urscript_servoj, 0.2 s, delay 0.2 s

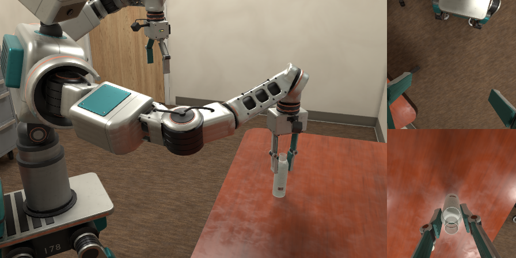R joints 94 59 -64 70 124 -128 -25, 651 -570 106, 0 0 -100, -98 20 0, 37. L joints 134 10 -88 92 -102 116 -135, 495 -8 282, 0 0 -100, 0 100 0, 144. Torso joints 165. Camera -41 -1330 700, 42 80 -43, 89 -46 -1
servoj([1.6419, 1.0253, -1.1103, 1.2139, 2.1599, -2.2313, -0.4371]) # right
rq_move(189) # right
servoj([2.3316, 0.1750, -1.5428, 1.6142, -1.7792, 2.0326, -2.3519]) # left
rq_move(0) # left
set_torso([0.165])

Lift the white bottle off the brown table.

servoj([1.6872, 1.0160, -1.1127, 1.2051, 2.2085, -2.3010, -0.4638]) # right
rq_move(200) # right
servoj([2.2641, 0.2214, -1.4976, 1.6037, -1.7387, 1.9968, -2.3366]) # left
rq_move(77) # left
